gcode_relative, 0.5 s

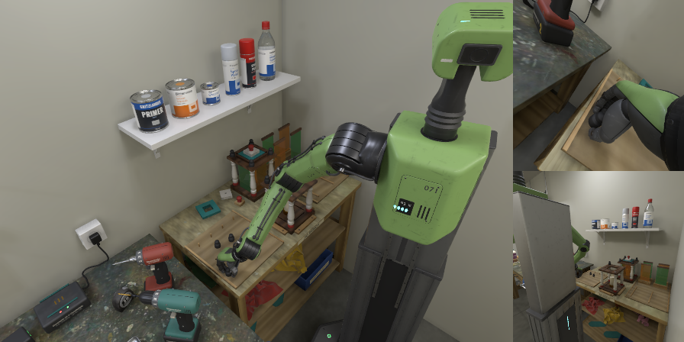R 170 -547 26, 0 0 -100, -6 -100 0, 31, tips 15 24 124, 24 68 126, 6 70 125, -10 41 66. Base. Camera 730 14 1067, -66 -47 -58, -55 83 -5

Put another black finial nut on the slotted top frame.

G91 G1 X0.0 Y0.0 Z0.0 A0.0 B0.0 C0.0 S15.6
M100 (thumb) -0.1 2.7 0.1
M100 (index) 0.2 -6.2 -0.3
M100 (middle) 0.0 -8.0 0.0
